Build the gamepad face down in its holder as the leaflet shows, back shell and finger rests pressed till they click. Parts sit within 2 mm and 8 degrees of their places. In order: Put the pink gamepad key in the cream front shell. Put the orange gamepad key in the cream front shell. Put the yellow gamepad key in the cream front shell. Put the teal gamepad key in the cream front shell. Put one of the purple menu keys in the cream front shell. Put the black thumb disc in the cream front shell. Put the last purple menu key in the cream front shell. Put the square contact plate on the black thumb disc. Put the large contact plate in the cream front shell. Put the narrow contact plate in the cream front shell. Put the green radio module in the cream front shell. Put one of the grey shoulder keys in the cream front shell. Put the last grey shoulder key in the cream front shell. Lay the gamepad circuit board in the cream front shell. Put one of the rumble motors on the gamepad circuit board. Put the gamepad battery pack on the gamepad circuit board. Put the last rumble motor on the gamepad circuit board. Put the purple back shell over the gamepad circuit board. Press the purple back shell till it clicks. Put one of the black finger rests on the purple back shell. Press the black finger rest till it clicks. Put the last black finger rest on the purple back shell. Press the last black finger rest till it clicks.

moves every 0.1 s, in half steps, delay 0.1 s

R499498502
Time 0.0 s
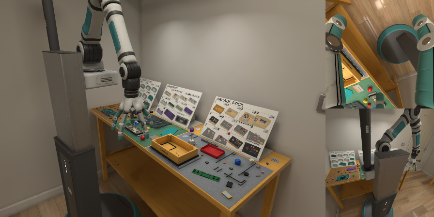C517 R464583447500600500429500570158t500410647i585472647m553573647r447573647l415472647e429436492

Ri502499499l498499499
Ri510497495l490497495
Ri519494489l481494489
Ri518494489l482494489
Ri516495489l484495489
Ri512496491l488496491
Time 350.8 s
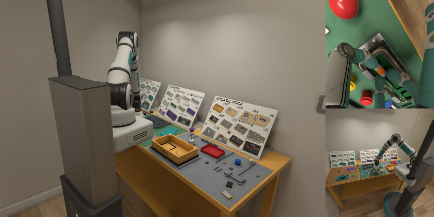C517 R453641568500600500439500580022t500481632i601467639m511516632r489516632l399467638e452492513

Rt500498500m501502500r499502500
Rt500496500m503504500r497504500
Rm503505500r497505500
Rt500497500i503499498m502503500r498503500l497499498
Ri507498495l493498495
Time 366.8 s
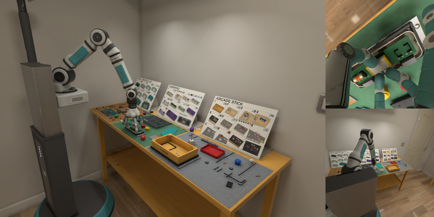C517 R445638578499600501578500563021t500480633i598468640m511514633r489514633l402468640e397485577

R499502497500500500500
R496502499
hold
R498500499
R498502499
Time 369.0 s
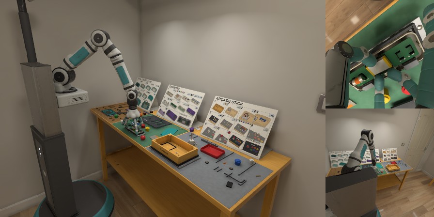C517 R445640578499600501578500563027t500477633i600467639m513517633r487517633l400467639e399487577

R498492499t500501500i508498494r500501499l492498494
R498486499i505498496m499500499l496499496
R498482499
R498478499i501500499l499499499
R498474499l496498496
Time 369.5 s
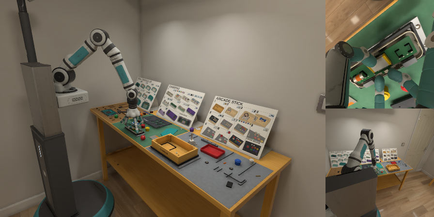C517 R445638578499600501578500563028t500478633i612463630m513518633r487518632l390465632e397485577

R498474499l496499496
R498476499
R497484501i503499497l499500499
hold
hold
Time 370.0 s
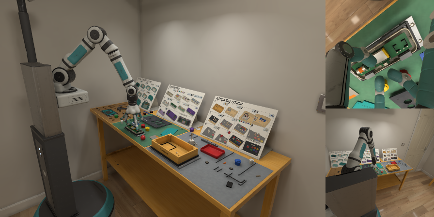C517 R445632578499600501578500563028t500478633i611464631m513518632r487518632l389464631e394481577

R490496513500502500500t500501500i501499499
R482492534500506500500m500499500r501500500l498499498
R470492559500512500500t500504497i499500500m498497498r502497498l500500499
R461494577500516500500t500501500i501500499m500499500r500499500l498499498
R454498589498522499500r501499500l497499497
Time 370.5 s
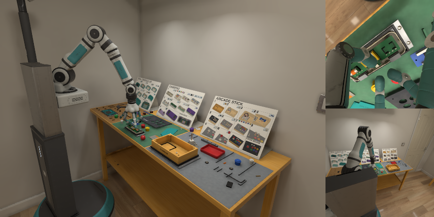C517 R441631585499600501581500559026t500480632i612463630m512517632r487518632l389464631e392480581

R448500598498528499500t500498501r500500501
R447504602500530500500
R449504600501530498500l498499498
R451508597501528498500
R453510591502524501500
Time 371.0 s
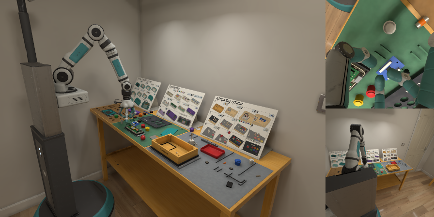C517 R428632612500600499593500537025t500479632i613463629m512516632r488517632l388464630e386477597

R458514578502518501500
R469516563502514501500
R479518541502508501500
R489516523502504501500
R494510510
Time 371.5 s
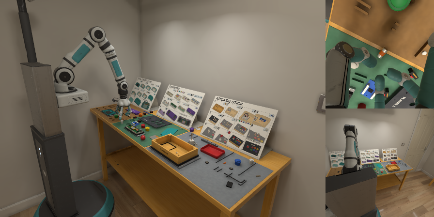C517 R419636631500600499598500522025t500479632i613463629m512516632r488517632l387463629e383480609

hold
hold
hold
hold
hold
R501498496
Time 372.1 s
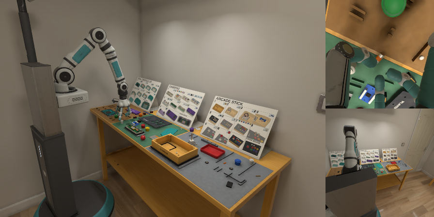C517 R418637633500600500598500521025t500479632i613463629m512516632r488517632l387463629e384481611

hold
hold
hold
R499510497
R499522497
R499530497500498500500
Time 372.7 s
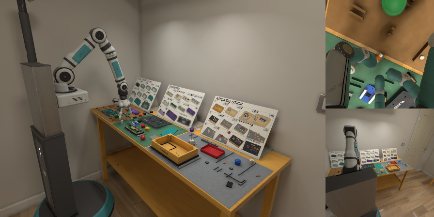C517 R418638633500600500598500521025t500479632i613463629m512516632r488517632l387463629e385482611

R500530500
R500524500
R499520497
R499514497
R499510497
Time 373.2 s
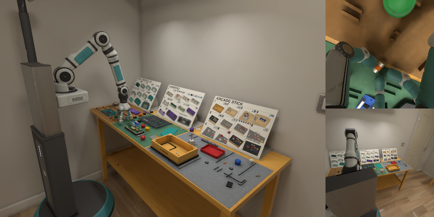C517 R418646633499600500598501522025t500479632i613463629m512516632r488517632l387463629e389487614

hold
R499502497
Rt500501500m499499500r501499500
Rt500505500m497497500r503496500
hold
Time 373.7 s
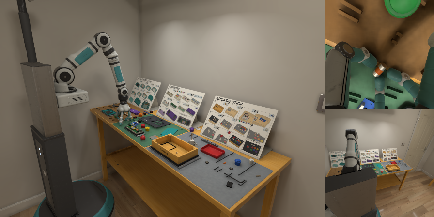C517 R418647633500600500598500522024t500480632i613463629m512516632r488516632l387463629e390488614

Rt500504500m497496500r503496500
Rt500504500m497496500r503496500
Rt500504500m497496500r503496500
Rt500505500m497496500r503496500
Rt500501500m500499500r500499500
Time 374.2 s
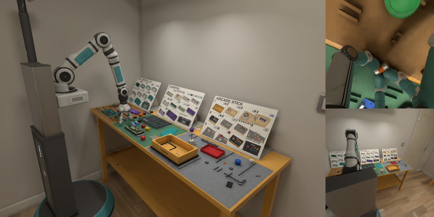C517 R418647633500600500598500522012t500486633i613463629m508511633r492511633l387463629e390488614

Rt500502498i498501502m499499498r501498498l501501501
Rt500502497i494502505m499498497l504502504
R500500500t500504498m498497498r502497498l506502505
R500494500i494502505l506502505
R498490499i494502505l505501504
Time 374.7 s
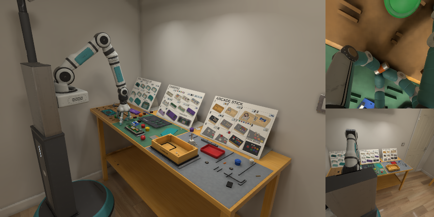C517 R418647633500600500598500522010t500486633i608465633m507511632r492511633l391465633e390489614

R499486497i494502505l506502505
R499482497t500503497i494502504l506502504
R501478498
R501476498i497501502
R501478498i497501502l503501502
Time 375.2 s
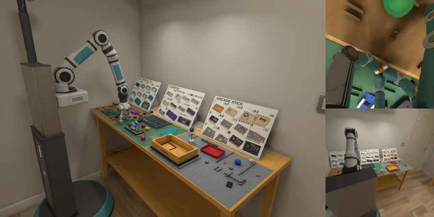C517 R418643633500600500598500522010t500486633i600468639m507511633r492511633l399468639e388486613

R498480499
R498488499
hold
hold
R506490485500498500500
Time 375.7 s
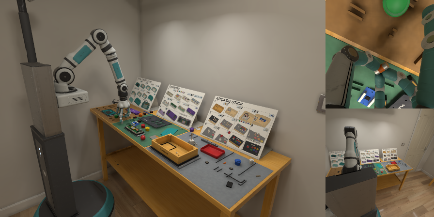C517 R418640633500600500598500522010t500486633i598468641m507510633r492511633l402468641e385483612

R512480470501496498500
R521476448501490498500
R530476430500486500500
R538480414500480500500
R542482405498474499500
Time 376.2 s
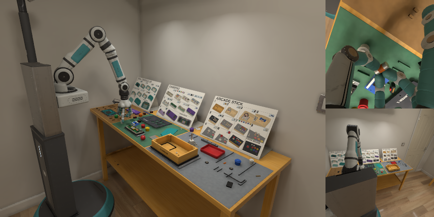C517 R424635620500600501595500530010t500486633i598468641m507510633r492511633l402468641e386479604

R541488402498472499500
R541492402498474499500
R540498410498478499500
R535502422498480499500
R525512437500486500500
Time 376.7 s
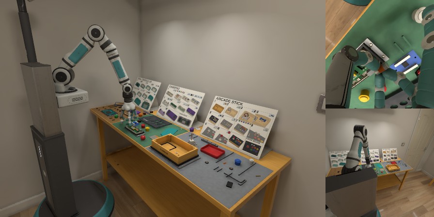C517 R435633595500600500585500552010t500486633i598468641m507510633r492511633l402468641e390479588

R518518454500492500500
R510522476
R503524493
R499514497498500499500
hold
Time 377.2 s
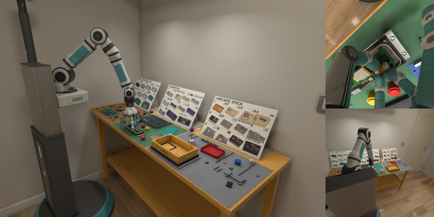C517 R439639587500600500582500557010t500486633i598468641m507510633r492511633l402468641e396483583

R498498499
hold
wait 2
R497498501
hold
R496498500
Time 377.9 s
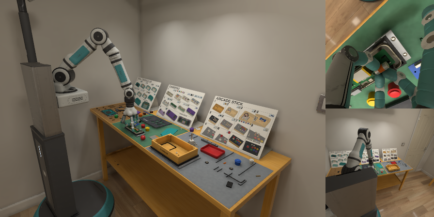C517 R439639587500600500582500557010t500486633i598468641m507510633r492511633l402468641e396484583

hold
R498498499
hold
R498500499t500503498m499498499r501496498
R498506499
R498508499
R498506499
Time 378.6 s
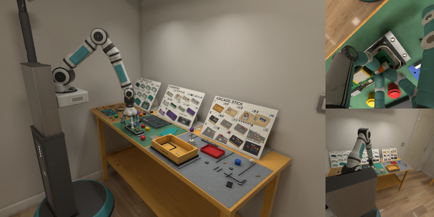C517 R439639587500600500582500557010t500486633i598468641m507511633r492510633l402468641e396484583

hold
R498502499
hold
hold
hold
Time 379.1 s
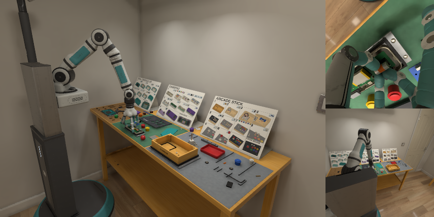C517 R439640587500600500582500557010t500486633i598468641m507511633r492510633l402468641e397485583

hold
hold
hold
hold
Rt500502499m500498499r501498499
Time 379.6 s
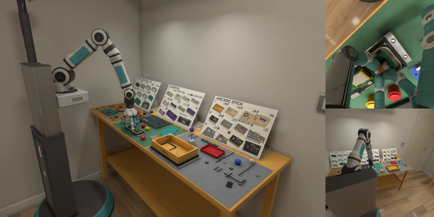C517 R439640587500600500582500557010t500486633i598468641m507511633r492510633l402468641e397485583

Rt500501500m500499500r500499500
Rt500499500m500501500r500501500
Rr499501500
Rt500499500m501501500r499501500
Rt500498500m501501500r499501500
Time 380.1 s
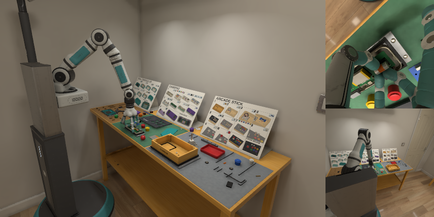C517 R439640587500600500582500557012t500486633i598468641m508511633r492511633l402468641e397485583

Rt500495500m503503499r497504500
Rt500494500r496504500
Rt500497500m502503500r496504501
Ri506498496r499502500l495498496
Rt500501500i507498495l493498495
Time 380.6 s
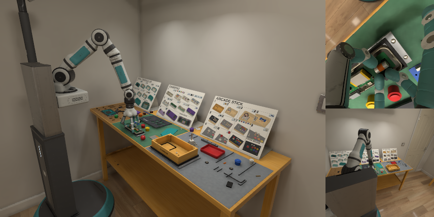C517 R439641587500600500582500557021t500480632i598468641m510514632r488515632l402468641e397485583

R499494497i506498496r501500500l494498496
R498490499m501501500
R498484499i504499497l496499497
R498480499i506498495l495498496
R498476499i507498495l494498495
